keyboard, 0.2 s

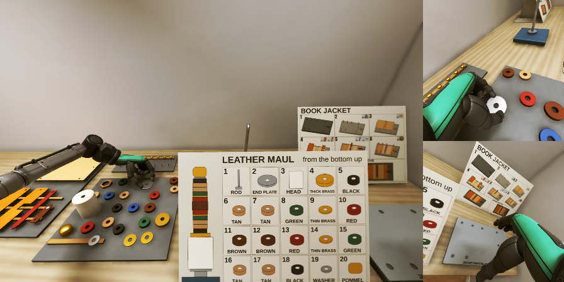R 446 213 191, 0 100 0, 33 0 95, 96, tips 15 -12 123, 21 106 124, 4 106 125, -13 107 122, -28 104 102. L -255 440 467, 35 88 -31, -66 -1 -75, 18, tips 16 -24 124, 16 -70 125, 7 -43 71, -10 -40 64, -21 -40 58. Base. Camera 464, 0 49 87, 100 1 0

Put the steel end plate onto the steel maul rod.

L> r1 x16 thumb 0 -4 -1 index 1 3 0 middle 0 0 -2 ring 0 0 -1 little 0 0 -1
